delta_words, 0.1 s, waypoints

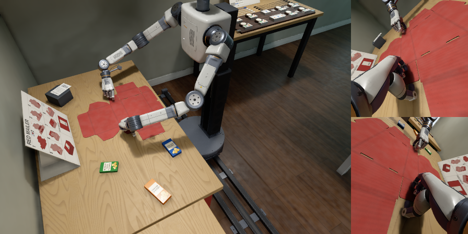R -442 1041 1236, 3 99 -11, 30 -12 -95, 27, tips 16 18 107, 16 76 107, 6 44 75, -10 40 66, -22 39 60. L -283 1041 927, -7 99 9, 61 12 -78, 27, tips 16 -18 107, 16 -76 107, 6 -44 74, -10 -40 66, -22 -39 60. Base. Camera 1041, -1 71 71, 100 1 0

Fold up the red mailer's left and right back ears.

R right 3 near 7 tipaway 0t500500500i500500500m500500500r500500500l500500500 L left 4 down 1 away 7 tipaway 0t500500500i500500500m500500500r500500500l500500500 B500500500
